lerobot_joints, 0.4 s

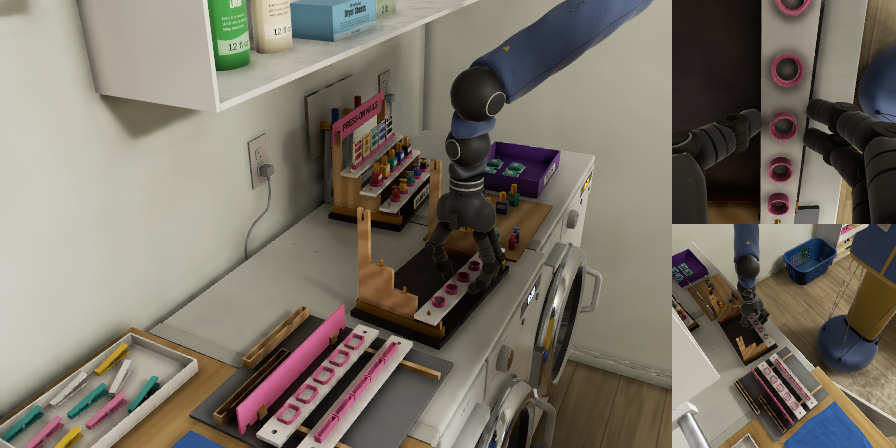R joints 106 30 -124 97 -63 12 -21, 793 -185 61, -3 1 -100, -100 7 3, 37, tips 0 -31 176, 15 29 178, -15 29 178. Torso joints 737. Camera 431 815 720, 48 -75 -46, -85 -53 -4
{"j1.pos": 105.8, "j2.pos": 30.1, "j3.pos": -124.3, "j4.pos": 97.1, "j5.pos": -62.7, "j6.pos": 12.0, "j7.pos": -20.5, "grip.pos": 24, "thumb_x.pos": 0.0, "thumb_y.pos": -30.7, "thumb_z.pos": 176.0, "index_x.pos": 15.2, "index_y.pos": 28.7, "index_z.pos": 178.1, "middle_x.pos": -15.2, "middle_y.pos": 28.8, "middle_z.pos": 177.9, "t1.pos": 737.0}

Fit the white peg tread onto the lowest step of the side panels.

{"j1.pos": 108.0, "j2.pos": 29.5, "j3.pos": -123.8, "j4.pos": 98.3, "j5.pos": -63.9, "j6.pos": 13.9, "j7.pos": -19.3, "grip.pos": 26, "thumb_x.pos": 0.0, "thumb_y.pos": -32.7, "thumb_z.pos": 176.0, "index_x.pos": 15.2, "index_y.pos": 31.3, "index_z.pos": 178.0, "middle_x.pos": -15.2, "middle_y.pos": 31.4, "middle_z.pos": 177.9, "t1.pos": 737.9}
